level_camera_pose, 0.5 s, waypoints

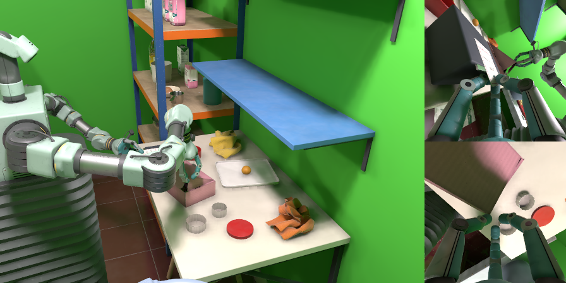R -77 706 1131, 12 99 3, 68 -6 -73, 15, tips 0 -15 146, 14 8 146, -13 8 146. L -306 773 1427, 88 3 -48, 3 -100 -1, 0, tips 0 9 146, 6 -3 146, -6 -3 146. Base. Camera 846, 1 44 90, 100 -1 0
R481677533512599503568494427015t500500500i500500500m500500500 L423693607588503452503400499000t500500500i500500500m500500500 B500500500

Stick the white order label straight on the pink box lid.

Rm500500501 L418688605t500492496i491505494m510505493
